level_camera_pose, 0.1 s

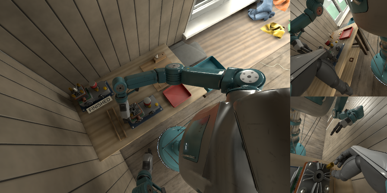R -124 789 173, 0 100 -2, 4 -2 -100, 18, tips 15 30 124, 24 62 125, 6 63 126. L -5 820 -69, 0 100 0, -5 0 -100, 64, tips 15 7 124, 15 -100 125, 7 -44 75. Base. Camera 993, -3 94 35, 100 3 0
R469697293500600498504498400018t500500500i500500500m500500500 L499705233500600500495500400064t500500500i500500500m500500500 B500500500

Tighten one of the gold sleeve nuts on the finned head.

R475697292499600498504498400018i500500501 L499705233500600500495500400065i500499500
